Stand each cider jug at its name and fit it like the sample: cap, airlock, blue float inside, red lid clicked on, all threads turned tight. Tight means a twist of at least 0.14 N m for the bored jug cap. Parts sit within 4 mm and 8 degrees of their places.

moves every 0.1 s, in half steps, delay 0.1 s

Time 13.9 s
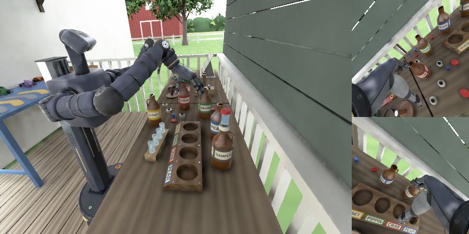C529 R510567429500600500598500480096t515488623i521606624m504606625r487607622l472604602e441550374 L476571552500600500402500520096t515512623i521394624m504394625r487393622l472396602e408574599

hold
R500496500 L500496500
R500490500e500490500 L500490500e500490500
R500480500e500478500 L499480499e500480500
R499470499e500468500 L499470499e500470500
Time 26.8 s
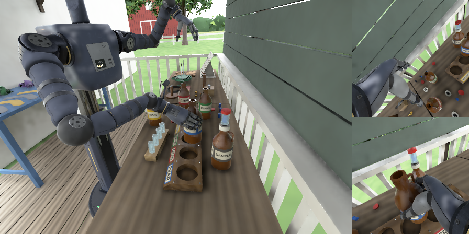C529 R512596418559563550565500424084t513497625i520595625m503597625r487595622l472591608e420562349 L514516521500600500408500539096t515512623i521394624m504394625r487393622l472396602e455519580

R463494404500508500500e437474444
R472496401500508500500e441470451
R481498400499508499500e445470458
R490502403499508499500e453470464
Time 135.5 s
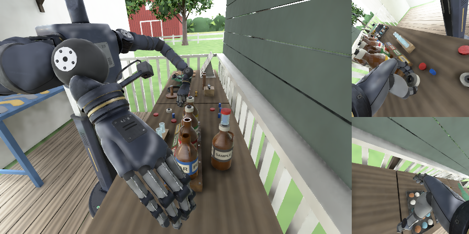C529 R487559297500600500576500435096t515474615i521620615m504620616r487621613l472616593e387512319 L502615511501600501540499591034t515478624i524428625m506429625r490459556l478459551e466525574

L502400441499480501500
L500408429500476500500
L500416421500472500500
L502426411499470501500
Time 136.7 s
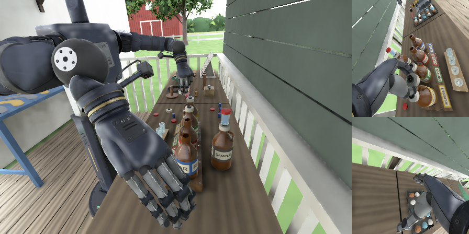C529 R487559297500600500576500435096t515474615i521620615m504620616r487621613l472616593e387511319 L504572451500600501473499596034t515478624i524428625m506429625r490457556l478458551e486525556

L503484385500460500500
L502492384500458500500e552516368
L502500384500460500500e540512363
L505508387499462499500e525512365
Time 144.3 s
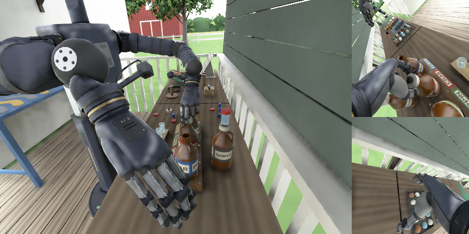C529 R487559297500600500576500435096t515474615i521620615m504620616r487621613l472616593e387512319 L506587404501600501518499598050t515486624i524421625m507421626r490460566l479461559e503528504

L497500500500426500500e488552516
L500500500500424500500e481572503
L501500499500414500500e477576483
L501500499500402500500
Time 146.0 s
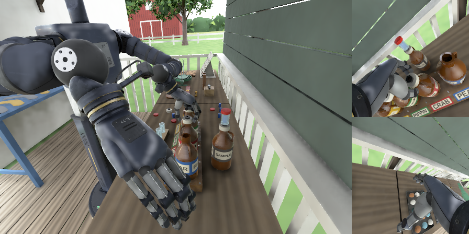C529 R487559297500600500576500435096t515474615i521620615m504620616r487621613l472616593e387511319 L506587404500600501401500511048t515485625i524421625m506422625r490460566l479461559e494549487

Lt500498500i500501500m501500500
Lt501487497i499505499m500504498r500499499l500499499
L499500501t503472491i498512497m500511496r500500497l501500497
Lt504462486i498518495m499517494l501499497
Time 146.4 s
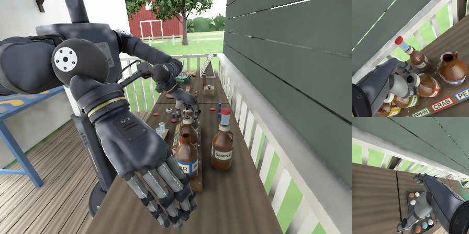C529 R487559297500600500576500435096t515474615i521620615m504620616r487621613l472616593e387511319 L507587404500600501401500512037t515479625i524427625m506427625r490460566l478461559e494549487

L501500501500518500500t504465487i498519495m499517494r500500497
L503500500500546500500t504468488m499518494r500500497l501500498
L501500501500572500500t503473491i498516496m500514495r500500497l500500498
L500500500499594501500t503469489i498518495m500516495r500500497l500500498e521474576
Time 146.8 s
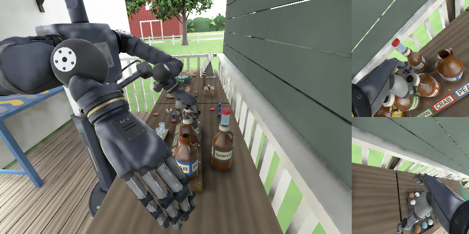C529 R487559297500600500576500435096t515474615i521620615m504620616r487621613l472616593e387511319 L507588405500600501404500528034t515477624i524427625m505428625r490460562l479460556e495548491

L500500500500602503500t502471491i498516496m501514496r500500497l500500498
L499500501499602501500t503468489i498517496m500515495l500499498
L499500501499596501500t503464487i498520495m500517494r500499498l500499498e515460540
L499500501499586501500t504462485i498521494m500519493
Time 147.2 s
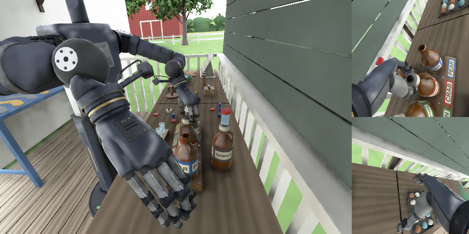C529 R487559297500600500576500435096t515474615i521620615m504620616r487621613l472616593e387511319 L507588405500600501448499585034t515477624i523427625m506428625r491460559l479460553e499542506

L499500501499580501500l500499499
L499500501501578501500r499499499l500499499
L499500501501578501500t503463485
L499500501500582500500
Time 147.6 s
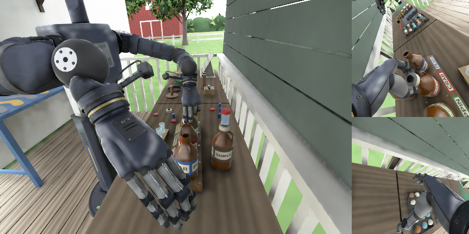C529 R487559297500600500576500435096t515474615i521620615m504620616r487621613l472616593e387512319 L507588405501600501508499600034t515477624i524427625m507428625r490459557l478459552e501537507

L499500501500590500500r500498499
L497500503501598501500
L499500501500604500500e490478398
L500502500500606500500
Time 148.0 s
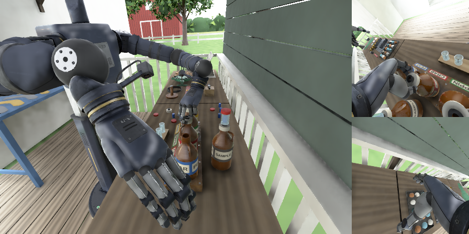C529 R487559297500600500576500435096t515474615i521620615m504620616r487621613l472616593e387512319 L507588405500600501569499573034t514477624i524428625m507428625r490457556l478458551e500538494

L499502501501606499500t504466488i498518495m499517494
L497500503501602499500t504472491i498516496m499514495e460462379
L500500503500588500500t505468489i498517496m499516495
L501500504500566500500t503475493i499513497m500512496
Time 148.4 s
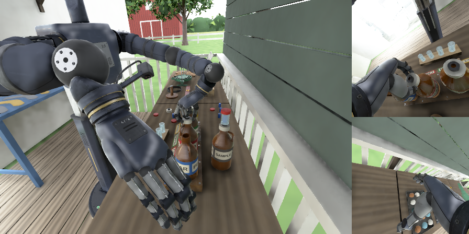C529 R487559297500600500576500435096t515474615i521620615m504620616r487621613l472616593e387511319 L507588404500600500600500502034t514477624i524428625m506428625r490457556l478458551e494530468

L501500504501534499500t500492498i500504499m500504499
L501500504t499501500i500499500m500499500
L501500504501502499500t499501500i500497500m500497500
Lt499502500i500496500m500496500
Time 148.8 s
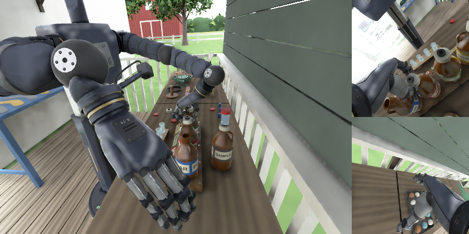C529 R487559297500600500576500435096t515474615i521620615m504620616r487621613l472616593e387511319 L507588404500600500596500472037t515480624i524428625m506428625r490457556l478458551e488528457

Lt500502499i500495500m500495500
Lt501505499i500496500m500496500r500500503l500500503
Lt502505500i500498500r500501504l500501503
L501500501500494500500t502503500i500499500m501498500r500502507l501502506
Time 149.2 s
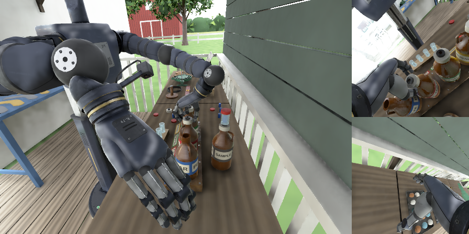C529 R487559297500600500576500435096t515474615i521620615m504620616r487621613l472616593e387511319 L507588405500600500596500471046t514484624i524422625m506423625r490457557l478458552e487528457

L501500501500470500500i500499500r500501504l500501503e524500535
L501500501501442499500t500499500r500500503l500500503
L501500504500418500500r500500502l500500502
L500500503497402500500e551522624
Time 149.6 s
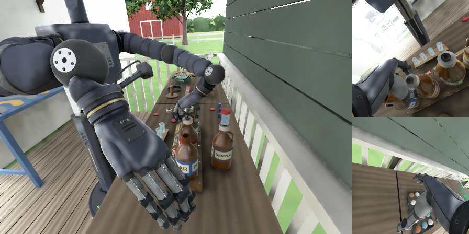C529 R487559297500600500576500435096t515474615i521620615m504620616r487621613l472616593e387512319 L507588404501600501600500493050t515487624i524421625m507421625r490459563l478460557e492528464

L500500503499394499500r500500502
L499498501500394500500r500501501l500500501
L497498500497398500500r500501501e518502608
L497498500497402500500r500501501l501501501
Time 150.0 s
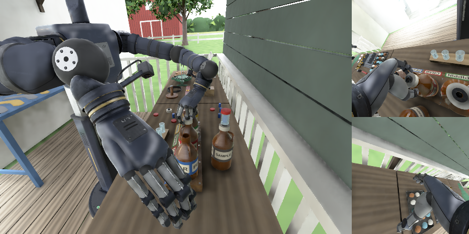C529 R487559297500600500576500435096t515474615i521620615m504620616r487621613l472616593e387512319 L507588405501600502576498565050t515486624i524421625m507421625r490459565l478460559e501533490

L497498500497410500500
L499500499497420500500
L499500499499424501500e500498533
L497500500500424500500e492534521
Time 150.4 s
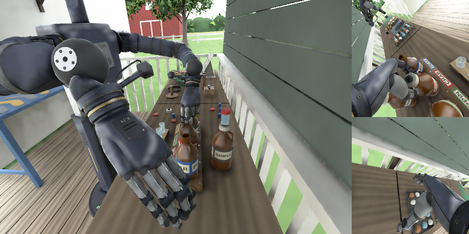C529 R487559297500600500576500435096t515474615i521620615m504620616r487621613l472616593e387511319 L507588405501600501518499598050t515486624i524421625m507421625r490460566l479461560e503529505

L497500500500422500500e483564508
L501500499500416500500e475580493
L503500500500404500500
L501500499501394499500
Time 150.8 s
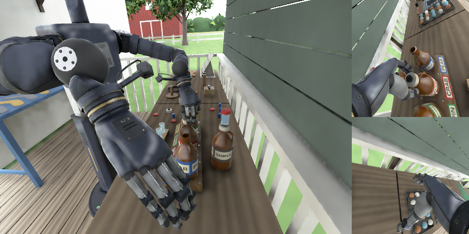C529 R487559297500600500576500435096t515474615i521620615m504620616r487621613l472616593e387511319 L506588405500600501460499591050t515486624i524421625m507421625r490460566l479461560e500541507

L500498497500392497500
L500500497500402497500t500497500i500501500m500501500
L500502500501418499500t500493500i499503500m500503500r500500498l500500499
L499500501503442500500t500499500i500501500m500501500r499500500l500500501
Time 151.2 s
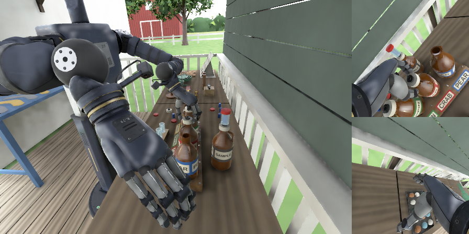C529 R487559297500600500576500435096t515474615i521620615m504620616r487621613l472616593e387511319 L507588404500600499407500537049t515485624i524421625m507421625r490460566l479461560e495549494

L499502501503474500500r500500501l500500501
Lm500499500r500500501
hold
Ll500500499
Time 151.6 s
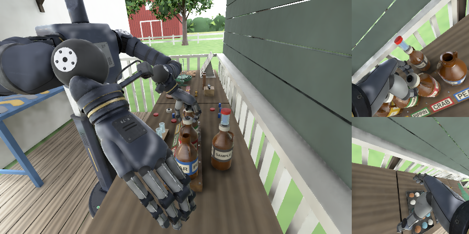C529 R487559297500600500576500435096t515474615i521620615m504620616r487621613l472616593e387511319 L507588404500600500401500512046t515484624i524422625m507422625r490460566l479461560e493551487

hold
L501498499500498500500
L501498499t500493500i500507500m500507500
Lt500497500i500501500m500501500
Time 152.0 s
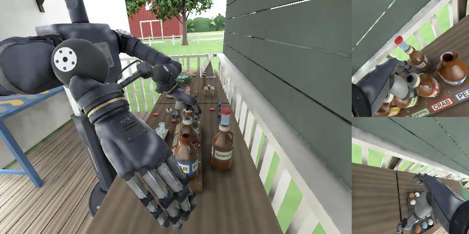C529 R487559297500600500576500435096t515474615i521620615m504620616r487621613l472616593e387512319 L507588404500600500401500511047t515484624i524422625m507422625r490460566l478461559e493551487

L500500500t501485498i499507499m499506499r500500498l500500499
Lt500497500i500505500m500505500r500499500l501500500
Lt500502500i500504500m500504500r500500501
Lt501490498i499504499m500504499r500499500
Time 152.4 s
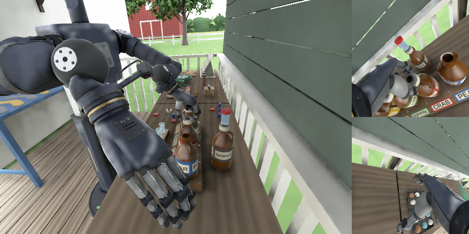C529 R487559297500600500576500435096t515474615i521620615m504620616r487621613l472616593e387512319 L507588404501600500401500511037t515479624i524427625m506427625r490460565l479461559e493551486

Lt502473492i498511497m499510496r500500497l500500498
Lt504460485i498517495m499516493
L500500500500512500500t504462486m500516494r500500497l501500497
L500500500500536500500t504462486i498519495m500517494r500500497l501499497
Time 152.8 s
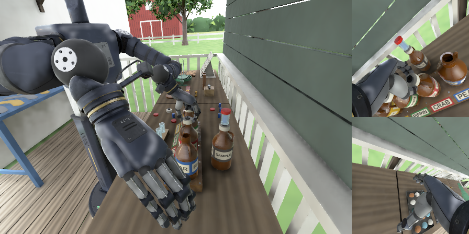C529 R487559297500600500576500435096t515474615i521620615m504620616r487621613l472616593e387512319 L507588404500600500401500512033t515477624i524428625m506428624r490460563l479461557e493551486

L500500500499564501500e520482557
L500500500500586503500r500500497l500500498
L500500500501598501500r500500497l500500498
L499500501500604500500
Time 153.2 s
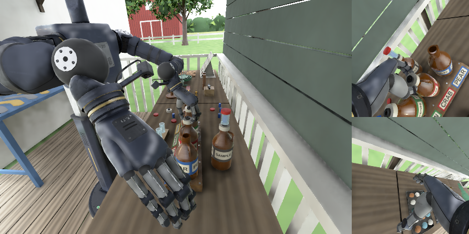C529 R487559297500600500576500435096t515474615i521620615m504620616r487621613l472616593e387511319 L507588404500600501421499561033t515477624i524428625m506428625r490460560l479460554e496548497

L499500501499600501500r500499497l500499498e516462550
L500500500499590501500e516456529
L500500500499584501500
L499500501499576501500r499499499l500499499
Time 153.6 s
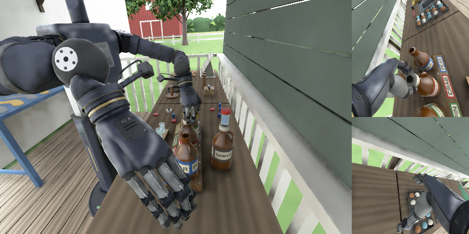C529 R487559297500600500576500435096t515474615i521620615m504620616r487621613l472616593e387511319 L507588404500600501481499598033t515477624i524428625m506428625r490459557l479459552e500540507

L497500500499564501500
L497500500499538501500
L497500500500514500500
hold
